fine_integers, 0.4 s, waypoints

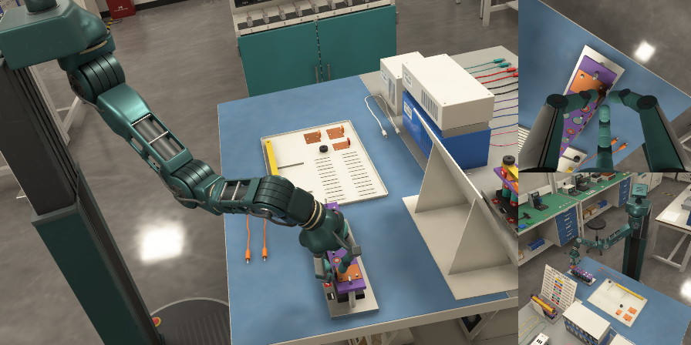R 434 -462 108, 7 0 -100, -98 21 -7, 19, tips 0 -21 152, 14 8 151, -14 8 151. Base. Camera 202 -1139 880, 15 81 -57, 94 -29 -18
43368,-46189,10813,-19417,23978,-759,1850,0,-2075,15221,1374,793,15094,-1389,802,15128,0,0,0

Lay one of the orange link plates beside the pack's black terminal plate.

43369,-46195,11152,-19418,23979,-757,2243,0,-1943,15277,1690,1018,15260,-1577,935,15228,-2,2,0
